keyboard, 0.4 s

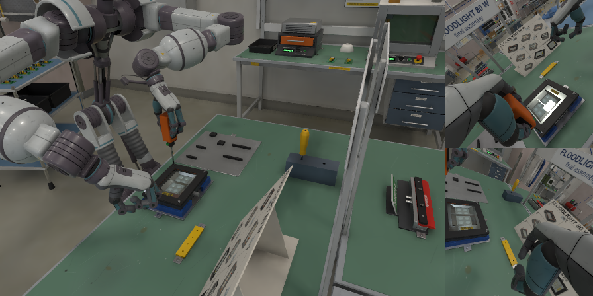R -244 582 650, 1 100 0, 96 -1 28, 5, tips 24 40 134, 26 76 135, 9 54 92. L -213 537 1042, -1 100 0, -77 0 64, 35, tips 27 -29 153, 34 -86 155, 9 -83 154. Base. Camera 1550, -2 51 86, 100 3 0

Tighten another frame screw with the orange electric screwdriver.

L> r7 x15 thumb 2 0 0
